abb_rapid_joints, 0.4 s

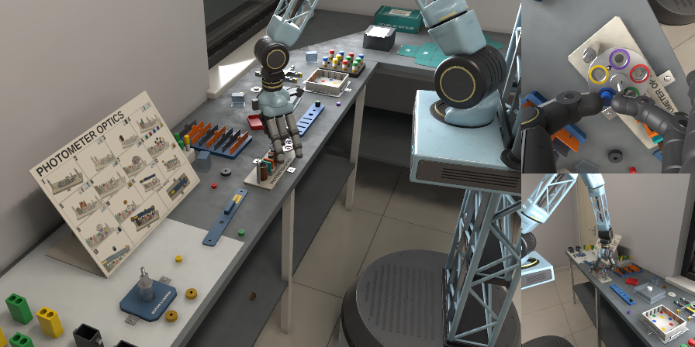R joints 30 35 33 125 -38 31 -98, 569 -22 60, -3 -1 -100, -64 77 1, 8, tips 0 -18 158, 30 101 174, 0 13 160, -30 101 174. Torso joints 493. Base. Camera 255 1297 888, 22 -79 -58, -97 -25 -1
MoveAbsJ [29.9,35.2,32.8,125.4,-37.8,31.4,-97.7], vmax, fine, tool0;
g_MoveTo 7.9;
Set_thumb [0.0,-17.7,158.2];
Set_index [30.3,101.0,174.0];
Set_middle [0.0,13.5,160.0];
Set_ring [-30.3,101.0,174.0];
Set_torso [493.4];
Set_base [0.0,0.0,0.0];

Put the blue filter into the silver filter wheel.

MoveAbsJ [28.8,35.7,31.7,125.4,-38.8,30.7,-96.6], vmax, fine, tool0;
g_MoveTo 0.0;
Set_thumb [0.0,-13.0,155.8];
Set_index [30.3,100.6,174.2];
Set_middle [0.0,5.5,156.0];
Set_ring [-30.3,100.6,174.2];
Set_base [0.2,0.0,0.0];
